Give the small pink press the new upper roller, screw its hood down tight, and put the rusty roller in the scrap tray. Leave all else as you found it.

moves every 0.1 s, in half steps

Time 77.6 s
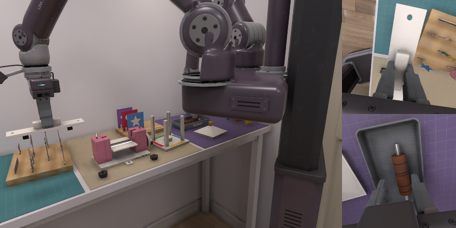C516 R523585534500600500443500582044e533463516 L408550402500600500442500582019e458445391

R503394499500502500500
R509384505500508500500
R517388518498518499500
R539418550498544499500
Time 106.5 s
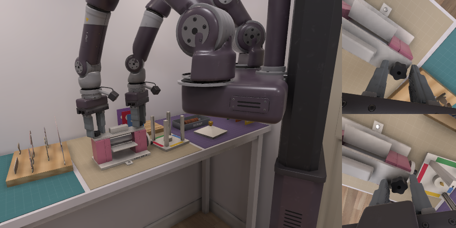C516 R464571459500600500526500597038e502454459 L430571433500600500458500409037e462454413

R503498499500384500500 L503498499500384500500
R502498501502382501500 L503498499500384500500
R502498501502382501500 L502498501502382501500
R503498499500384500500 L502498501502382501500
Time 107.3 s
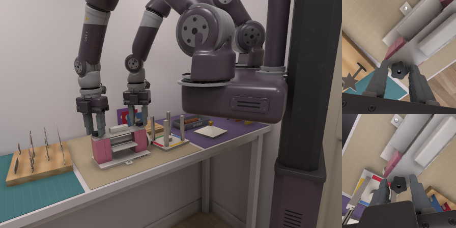C516 R464571459500600500400500504038e502454459 L430571433500600500598500479037e462454413

R503498499501382503500 L503498499500384500500
R502498501500382500500 L503498499500384500500
R502498501500392500500 L502498501500392500500
R503498499500434500500 L502498501500432500500
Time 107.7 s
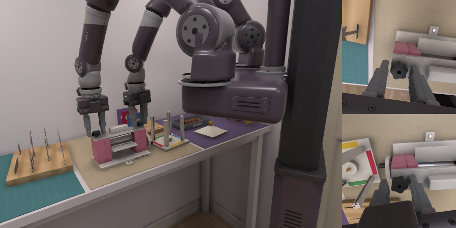C516 R464571459500600500433500426038e502454459 L430571433500600500579500561037e462454413

R503500499500478500462 L502498501500476500463
hold
R502498501
hold
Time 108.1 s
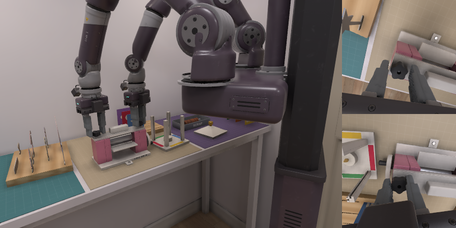C516 R464571459500600500440500420027e502454459 L430571433500600500572500569037e462454413

hold
hold
R502498501499508502500 L503498499500508500500
R502498501499550502500 L503498499500550500500
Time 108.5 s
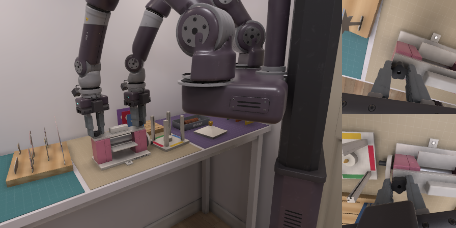C516 R464571459500600500438500421027e502454459 L430571433500600500574500567028e462454413

R502498501500594500500 L503498499500594500500
R502498501500612500500 L503498499499614502500
R502498501500616500500 L503498499499616502500
R502498501500618500500 L503498499499616502500
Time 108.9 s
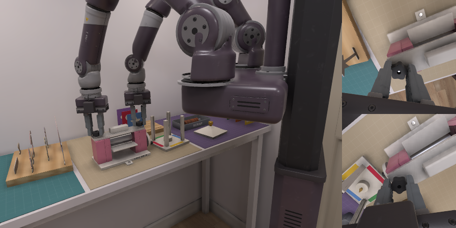C516 R464571459500600500401500489027e502454459 L430571433500600500600500494028e462454413

R502498501500618500500 L503498499499618502500
R502498501500616500500 L503498499499618502500
R502498501500616500500 L503498499499616502500
R502498501500616500500 L503498499499616502500
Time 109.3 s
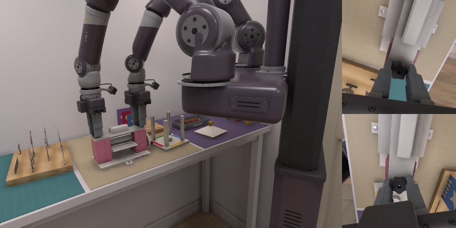C516 R465571459500600500429500571027e502454459 L430571433501600500558500418028e462454413

R502498501500616500500 L503498499499616502500
R502498501500618500500 L503498499499618502500
R502498501500618500500 L502498501499618502500
R502498501500616500500 L502498501499616502500
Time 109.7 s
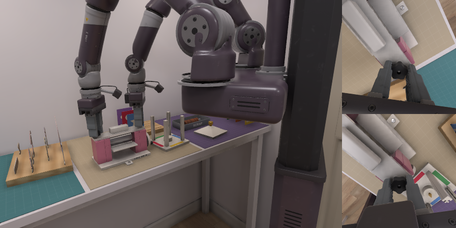C516 R465571459500600500511500599027e502454459 L430571433500600500472500404028e462454413

R502498501500616500500 L502498501499616502500
R502498501500616500500 L502498501499618502500
R502498501500616500500 L502498501499618502500
R502498501500618500500 L502498501499616502500
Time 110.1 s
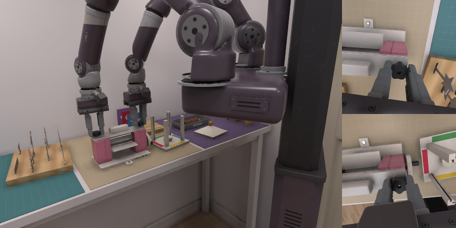C516 R464571459500600500584500554027e502454459 L430571433501600500407501462028e462454413

R502498501499618502500 L502498501501616503500
R502498501499616502500 L502498501501616503500
R502498501500616500500 L502498501499616502500
R502498501500616500500 L502498501501618503500
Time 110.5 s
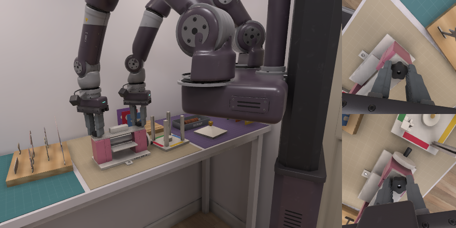C516 R464571459500600500595500467027e502454459 L430571433501600500412501548028e462455413

R502498501499616502500 L502498501501618503500
R502498501499618502500 L502498501501616503500
R502498501500610500500 L502498501501608503500
R502498501500566500500 L503498499501568503500
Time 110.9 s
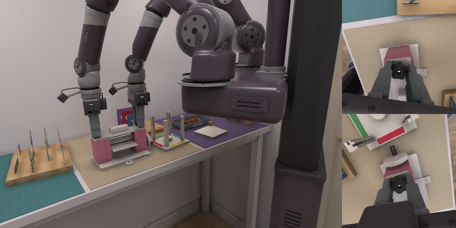C516 R464571459500600500536500407027e502454459 L430571433501600499481501598028e462455413

R502498501500522500500
hold
hold
R502498501500500500511 L503498499502500501510
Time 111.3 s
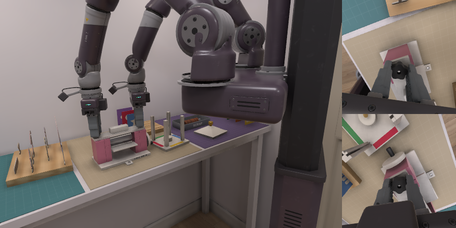C516 R464571459500600500526500403027e502454459 L430571433500600499491501600028e462455413

hold
hold
L502498501
R503498499500490500500 L502498501500490500500
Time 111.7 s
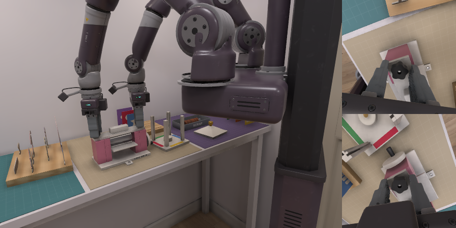C516 R464571459500600500526500403038e502454459 L430571433500600500491500600038e462454413

R503498499499450502500 L502498501500450500500
R502498501499406502500 L502498501500406500500
R504500502502386501500 L503498499500386500500
R504500500502384501500 L503498499500384500500
